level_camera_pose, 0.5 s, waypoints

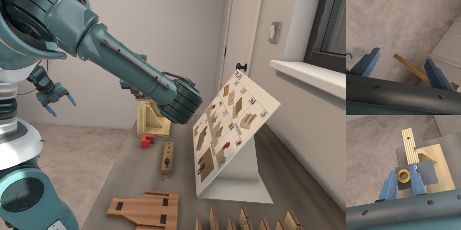R -124 261 876, 4 70 71, 100 0 -5, 24. L -496 379 973, 24 87 44, 80 -43 42, 88. Base. Camera 1240, 2 37 93, 100 -5 0
R469565469504570571600500495024 L376595493524587544580457542088 B500500500

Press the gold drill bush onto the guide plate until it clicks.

R469564469505570571600499494000 L376595494523587545580457542088
